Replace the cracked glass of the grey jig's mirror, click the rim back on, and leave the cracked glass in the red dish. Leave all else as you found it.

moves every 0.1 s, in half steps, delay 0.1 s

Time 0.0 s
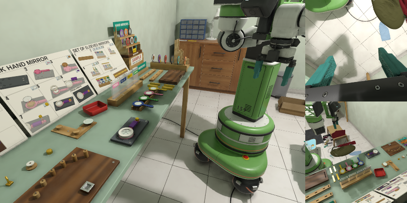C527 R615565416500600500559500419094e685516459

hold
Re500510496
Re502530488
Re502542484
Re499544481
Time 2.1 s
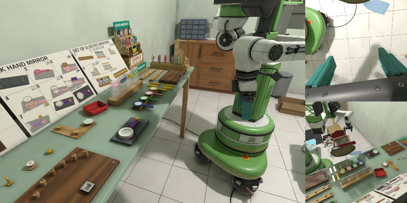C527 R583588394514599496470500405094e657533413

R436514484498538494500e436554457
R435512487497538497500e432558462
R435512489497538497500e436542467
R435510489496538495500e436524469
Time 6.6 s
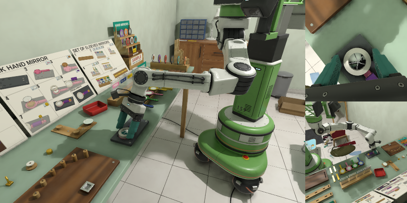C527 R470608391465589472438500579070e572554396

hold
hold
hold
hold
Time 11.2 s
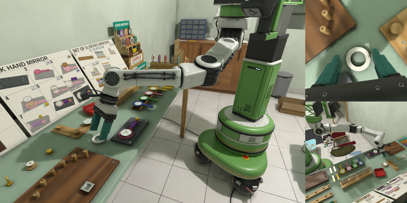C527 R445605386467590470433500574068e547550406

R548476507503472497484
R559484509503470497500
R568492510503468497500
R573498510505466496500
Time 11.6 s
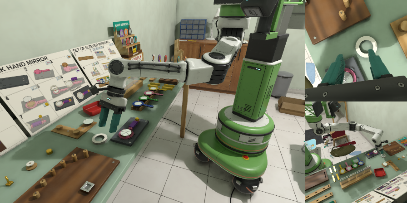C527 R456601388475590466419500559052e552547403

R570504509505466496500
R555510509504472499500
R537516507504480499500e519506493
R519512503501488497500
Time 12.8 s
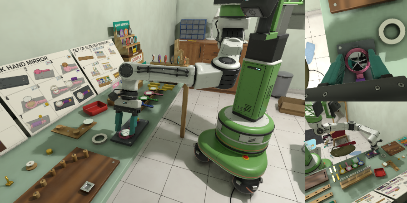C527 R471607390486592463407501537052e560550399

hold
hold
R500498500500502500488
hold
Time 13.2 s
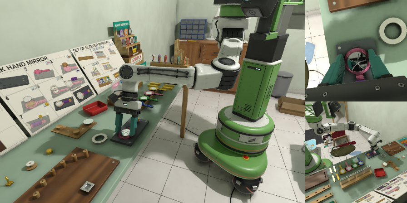C527 R470608390486592463407501537052e560551399

hold
hold
hold
hold
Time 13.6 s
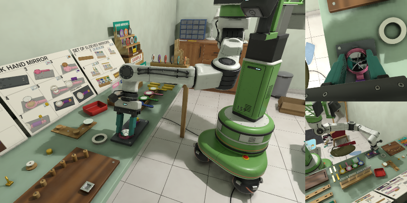C527 R470608390486592463407501537044e561551399

hold
R500494500
R500486500500500500496
R500474500
R501468502
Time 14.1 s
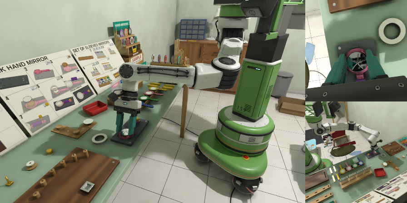C527 R470607390486592463407501537043e561550399

R501478502
hold
hold
R492486507500502500500
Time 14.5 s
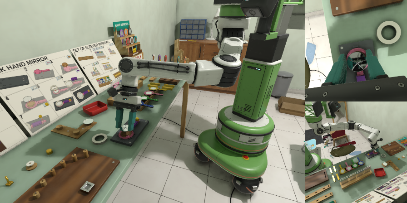C527 R470603390486592463407501537043e561548399

R480476521502504499500
R460478541502508499500
R445490556502510499500
R433496571504512499500e434490535
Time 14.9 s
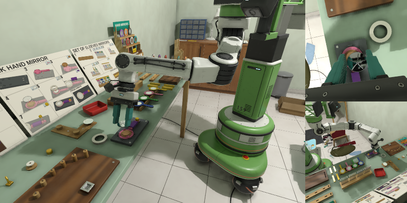C527 R466599394485592465408500540043e556546400

R427498576504514499500
R424498579502516499500
R424500579503514501500
R424500579504514500500
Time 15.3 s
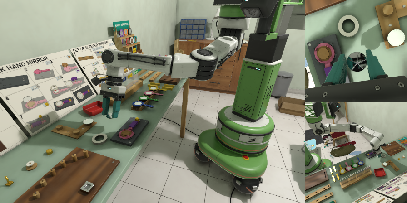C527 R451599410483593468413501549043e541545409

R424500579504514499500
R424500579502514499500e428488573
R426498579502514499500e432484578
R432500572502514499500
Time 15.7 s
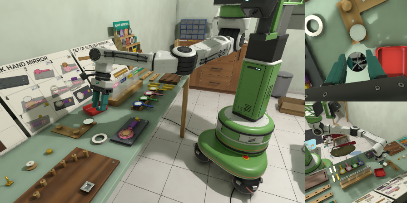C527 R435599426481594473418500557043e526544423

R441506562502512499500
R457516543502510499500
R476522527
R489516511
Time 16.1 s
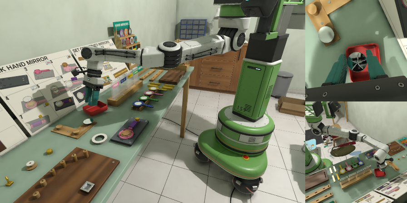C527 R422601439480595476424501564043e515542439

R497504503501502502500
hold
hold
R498520505
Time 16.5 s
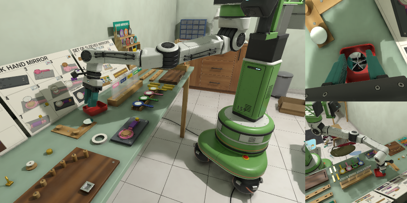C527 R421603440479595477425500566043e514544441

R496538506
R497544503
R500534500500500500510
R502520499500500500506
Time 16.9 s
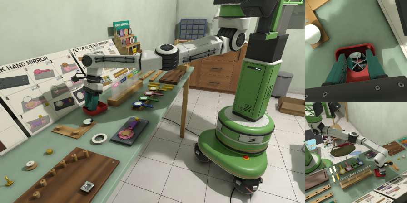C527 R420609441479595477425500566043e514547443

R500506500
R500500500
hold
hold
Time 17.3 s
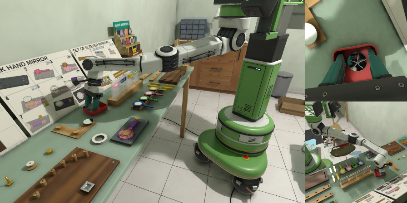C527 R420612441480595477425500566053e514548443

hold
hold
R500480500
R500460500
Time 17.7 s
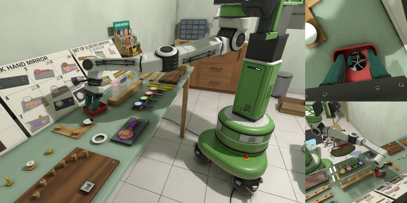C527 R420612441480595477425500566049e514548443

R501450497500502500500
R503456490498506501505
R505468470495514504500
R507482448494522507509
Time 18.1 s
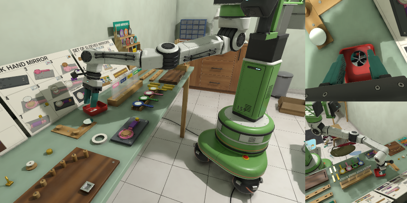C527 R420602440478595476427500568049e514544441

R510492427492530507500e543500434
R510498423493534509500
R512498420492536512500
R511500425494534511500
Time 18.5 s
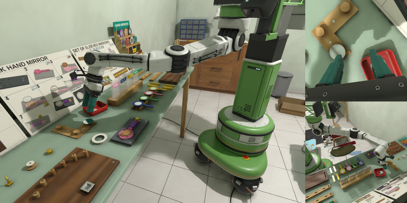C527 R422601425467592477444500583058e522544428

R508506439495528510500
R505512459497520508500
R503510480498512505500
hold
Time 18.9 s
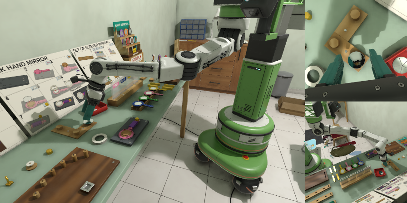C527 R424602414457588481460500592058e531549419

R500500500
hold
R500500500500500500496
R498512501
R498526501
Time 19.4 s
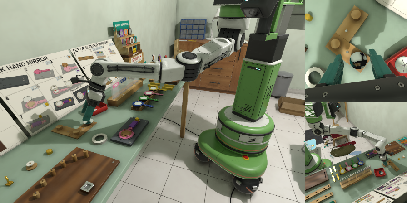C527 R424603413457588481461500592058e532549418

R501530502
R502522499
R500512500
R500504500
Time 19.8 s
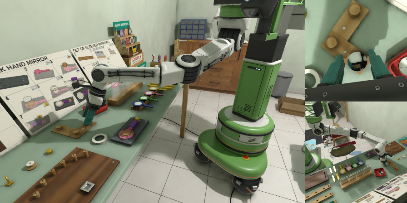C527 R424608413457588481461500592054e532552419

hold
R502498499500500500486
hold
R500500500
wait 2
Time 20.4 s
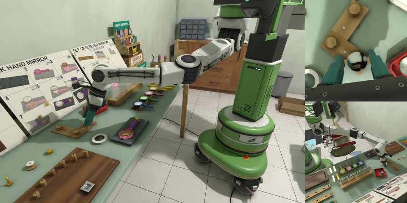C527 R424608413457588481461500592054e532552419

hold
R500498500
R500492500
R500486500500500500496
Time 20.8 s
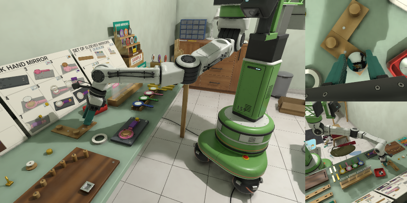C527 R424608413457588481461500592043e532552419

R500476500
R500472500
R500480500
R500492500
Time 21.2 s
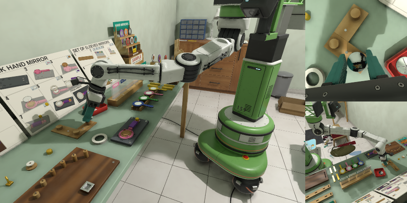C527 R424604413457588481461500592043e532550419

hold
R501498502
R504498499500498500500
R518492491500490500500
R536486482500480500500e522484474
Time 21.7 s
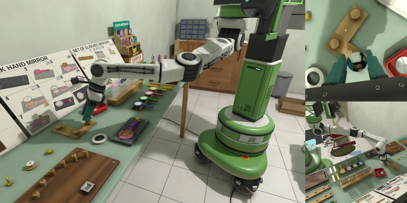C527 R424603413457588481460500592043e532550418

R557488471499472498500e537486464
R573496463501466497500e549496459
R582500457502462499500e554498457
R584500456500460500500
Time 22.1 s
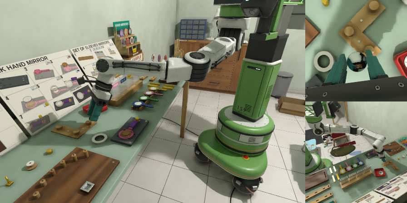C527 R435601407461588473444500583043e540548411

R584498456499460498500
R585500458501460497500
R585500458500460500500
R583500459500460500500
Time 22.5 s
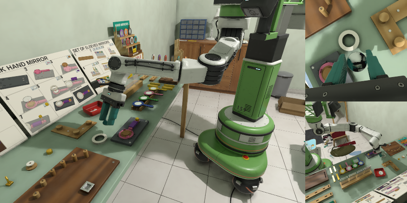C527 R453601398470588464423500563043e551548403

R574504464499464498500
R562512471501470497500
R538520483499480498500
R516524492500490500500
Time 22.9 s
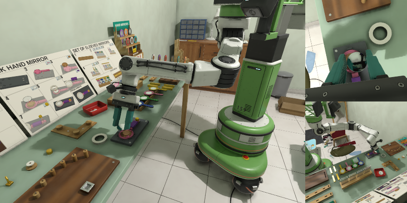C527 R468603391481588457409500541043e561549399

R502518499500496500500
hold
hold
hold
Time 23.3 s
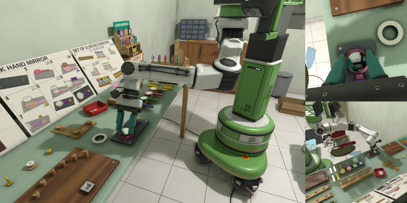C527 R470606390483588457407500537043e561551399

R502502499
R502504499
R502508499
R500506500
R500504500
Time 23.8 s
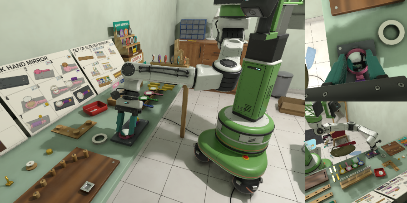C527 R470607390483588456407500537043e562552399

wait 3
R501500502500500500510
R501500502500500500508
hold
R500498500
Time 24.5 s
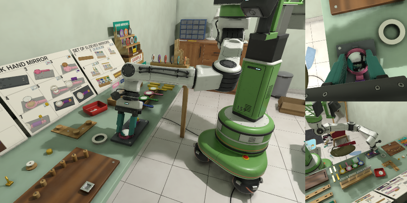C527 R470608390483588456407500537043e562552399

hold
hold
R498490501500502500503
R496474500500506500500
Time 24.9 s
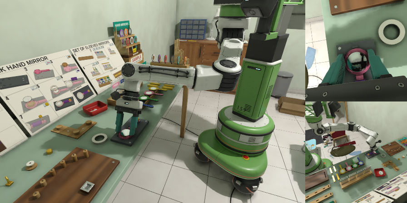C527 R470608390483588457407500537051e562552399

R482468498500514500514
R461472494500524500500
R439482492502532499515
R427492490502536499500e461486515
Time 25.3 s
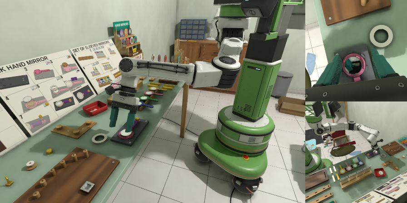C527 R465602389478589459413500549069e560549399

R423500490502538499500
R423502490500540500500
R434510491500536500500
R453520495501528502500
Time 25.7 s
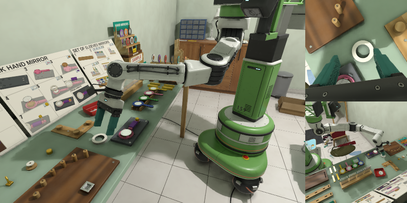C527 R449602387469589468429501571074e551548404

R473520498501520502500
hold
R498502501
hold
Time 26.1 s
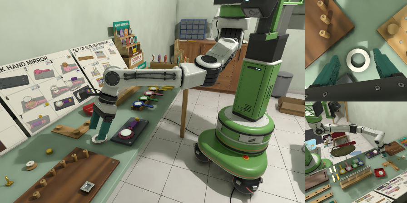C527 R444605386465589472438500579074e547550406

hold
R500514500500500500496
R500530500
R501534502
R500524500
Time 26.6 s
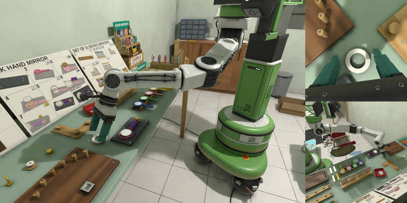C527 R444608386465589472438500578074e547552407

R500514500
hold
hold
R500498500500500500476
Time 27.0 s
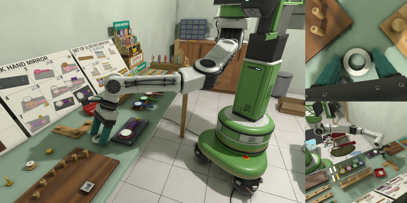C527 R444612386465589472438500578070e547554407

hold
hold
hold
hold
